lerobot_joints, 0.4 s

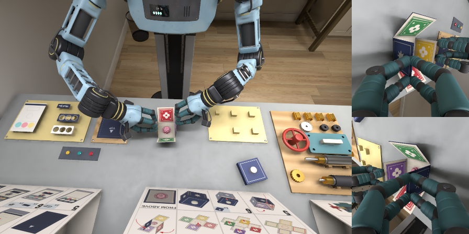R joints 41 37 -49 97 -92 76 -59, 452 -50 877, -11 66 -75, 13 -73 -67, 0, tips 18 -5 131, 19 6 130, -19 6 130, -19 -6 130. L joints 12 23 -23 117 58 -85 139, 420 43 878, 12 -66 -74, 13 -73 67, 0, tips 19 5 131, 19 -6 131, -19 -7 130, -19 5 130. Torso joints 687. Base. Camera 744 50 1445, -50 -3 -87, -6 100 0
{"right_j1.pos": 40.6, "right_j2.pos": 36.8, "right_j3.pos": -48.7, "right_j4.pos": 96.6, "right_j5.pos": -91.9, "right_j6.pos": 75.9, "right_j7.pos": -59.0, "right_grip.pos": 0, "right_thumb_x.pos": 17.9, "right_thumb_y.pos": -5.2, "right_thumb_z.pos": 131.4, "right_index_x.pos": 18.6, "right_index_y.pos": 5.8, "right_index_z.pos": 130.2, "right_middle_x.pos": -18.6, "right_middle_y.pos": 5.8, "right_middle_z.pos": 130.4, "right_ring_x.pos": -18.6, "right_ring_y.pos": -5.5, "right_ring_z.pos": 130.0, "left_j1.pos": 11.6, "left_j2.pos": 23.1, "left_j3.pos": -22.6, "left_j4.pos": 117.1, "left_j5.pos": 57.8, "left_j6.pos": -85.0, "left_j7.pos": 139.2, "left_grip.pos": 0, "left_thumb_x.pos": 18.7, "left_thumb_y.pos": 4.7, "left_thumb_z.pos": 131.3, "left_index_x.pos": 18.6, "left_index_y.pos": -6.2, "left_index_z.pos": 131.3, "left_middle_x.pos": -18.6, "left_middle_y.pos": -6.6, "left_middle_z.pos": 130.2, "left_ring_x.pos": -18.6, "left_ring_y.pos": 4.7, "left_ring_z.pos": 130.1, "t1.pos": 687.4, "forward.pos": 0.0, "left.pos": 0.0, "turn_left.pos": 0.0}

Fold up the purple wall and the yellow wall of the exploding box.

{"right_j1.pos": 45.2, "right_j2.pos": 38.1, "right_j3.pos": -50.8, "right_j4.pos": 95.8, "right_j5.pos": -94.4, "right_j6.pos": 81.8, "right_j7.pos": -58.8, "right_grip.pos": 0, "right_thumb_x.pos": 18.8, "right_thumb_y.pos": 1.4, "right_thumb_z.pos": 129.1, "right_index_x.pos": 18.6, "right_index_y.pos": 1.0, "right_index_z.pos": 128.2, "right_middle_x.pos": -18.6, "right_middle_y.pos": 0.3, "right_middle_z.pos": 128.4, "right_ring_x.pos": -18.6, "right_ring_y.pos": -1.0, "right_ring_z.pos": 128.0, "left_j1.pos": 13.1, "left_j2.pos": 26.2, "left_j3.pos": -22.7, "left_j4.pos": 120.5, "left_j5.pos": 55.2, "left_j6.pos": -91.4, "left_j7.pos": 144.5, "left_grip.pos": 0, "left_thumb_x.pos": 18.7, "left_thumb_y.pos": -2.3, "left_thumb_z.pos": 128.4, "left_index_x.pos": 18.6, "left_index_y.pos": 4.5, "left_index_z.pos": 126.3, "left_middle_x.pos": -18.6, "left_middle_y.pos": 1.2, "left_middle_z.pos": 126.6, "left_ring_x.pos": -18.6, "left_ring_y.pos": -3.0, "left_ring_z.pos": 126.7, "t1.pos": 687.1, "forward.pos": 0.1, "left.pos": -0.2, "turn_left.pos": 0.0}
